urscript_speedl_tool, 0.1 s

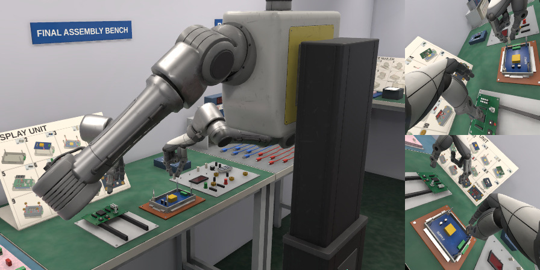R -96 514 1297, -5 100 2, -93 -6 37, 0, tips 17 40 134, 17 61 135, 7 48 68, -11 46 60. L -274 509 1203, 0 100 0, -2 0 -100, 87, tips 10 1 134, 26 -102 135, 7 -102 136, -11 -43 71. Base. Camera 1418, 0 28 96, 100 0 0

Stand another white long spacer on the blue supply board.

speedl(in_tool([0.218, -0.038, -0.001, 0.00, 0.00, 0.00]), a=5) # right
rq_move(255) # right
set_thumb([0.000, 0.000, 0.000]) # right
set_index([0.000, 0.000, 0.000]) # right
set_middle([0.000, 0.000, 0.000]) # right
set_ring([0.000, 0.000, 0.000]) # right
speedl(in_tool([0.000, 0.000, 0.000, 0.00, 0.00, 0.00]), a=5) # left
rq_move(43) # left
set_thumb([0.000, 0.000, 0.000]) # left
set_index([0.000, 0.000, 0.000]) # left
set_middle([0.000, 0.000, 0.000]) # left
set_ring([0.000, 0.000, 0.000]) # left
set_base([0.000, 0.000, 0.00])
